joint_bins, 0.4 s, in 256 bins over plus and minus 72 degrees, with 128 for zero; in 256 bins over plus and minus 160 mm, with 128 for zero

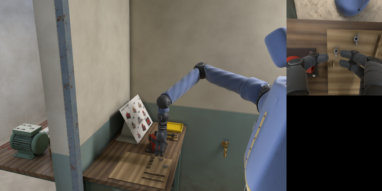R joints 99 45 -116 116 -67 -2 65, 664 -238 58, 0 5 -100, -5 100 5, 29, tips 0 -27 159, 15 24 160, -15 25 160. Torso joints 736. Base. Camera 295 1045 882, 35 -89 -30, -93 -37 1

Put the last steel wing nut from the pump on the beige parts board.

139 137 131 128 118 138 147 47 128 128 128 128 128 128 128 128 128 126 128 128 128
